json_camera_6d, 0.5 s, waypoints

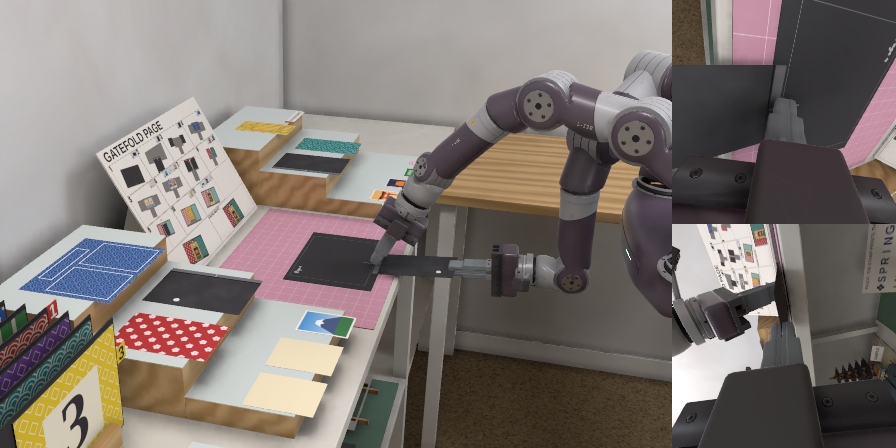R 238 88 1502, -97 -3 26, 7 91 40, 0. L 85 67 1537, -46 75 46, -85 -52 0, 0. Base. Camera 713, 2 -91 -41
{"right": {"position": [0.238, 0.088, 1.502], "rotation": [0.248, -0.402, 0.881, 0.074, 0.915, 0.397], "gripper": 0.000}, "left": {"position": [0.085, 0.067, 1.537], "rotation": [-0.242, 0.395, -0.886, -0.852, -0.524, -0.001], "gripper": 0.000}, "base": [0.000, 0.000, 0.000]}

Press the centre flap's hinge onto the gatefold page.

{"right": {"position": [0.238, 0.088, 1.502], "rotation": [0.249, -0.402, 0.881, 0.077, 0.915, 0.395], "gripper": 0.030}, "left": {"position": [0.085, 0.073, 1.541], "rotation": [-0.242, 0.396, -0.886, -0.851, -0.525, -0.002], "gripper": 0.000}, "base": [0.000, 0.000, 0.000]}
